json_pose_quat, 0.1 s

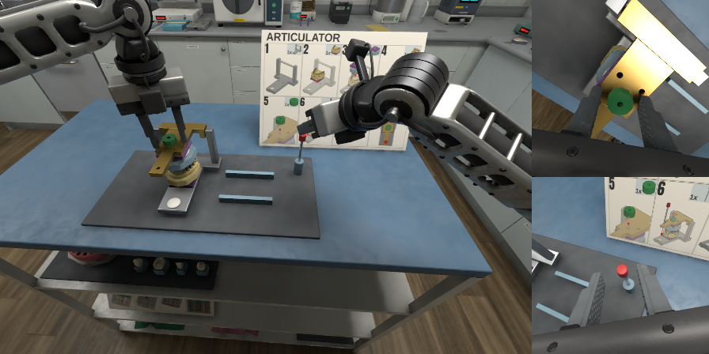R 526 -46 163, 63 40 -66, 53 -85 0, 38. L 474 236 150, 0 0 -100, 46 -89 0, 42. Base. Camera 121 8 418, 70 7 -71, 10 -100 0
{"right": {"position": [0.526, -0.046, 0.163], "rotation": [0.115, -0.875, -0.253, -0.396], "gripper": 0.038}, "left": {"position": [0.474, 0.236, 0.150], "rotation": [0.000, -0.972, -0.236, -0.001], "gripper": 0.042}, "base": [0.000, 0.000, 0.000]}

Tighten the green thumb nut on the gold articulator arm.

{"left": {"gripper": 0.021}}
